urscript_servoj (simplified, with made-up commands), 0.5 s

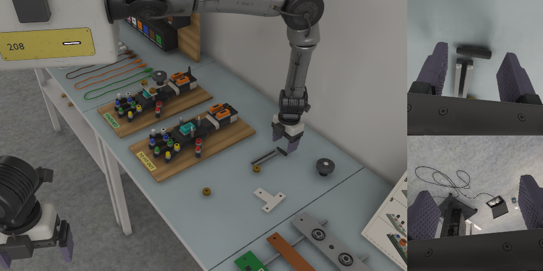R joints 69 13 -76 89 69 -98 72, 518 13 336, 0 0 -100, 0 100 0, 94. L joints -37 84 -57 84 76 4 -51, -11 643 43, 0 0 -100, 88 47 0, 60. Torso joints 542. Base. Camera 936 260 958, -74 8 -67, 12 99 -1
right: servoj([1.2030, 0.2189, -1.3247, 1.5474, 1.2043, -1.7143, 1.2578])
right: rq_move(0)
left: servoj([-0.6423, 1.4725, -1.0019, 1.4677, 1.3192, 0.0779, -0.8833])
left: rq_move(93)
set_torso([0.542])
set_base([0.000, 0.000, 0.0000])

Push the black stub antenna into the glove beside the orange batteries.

left: servoj([-0.4787, 1.4255, -1.1544, 1.4069, 1.1446, 0.0733, -0.7131])
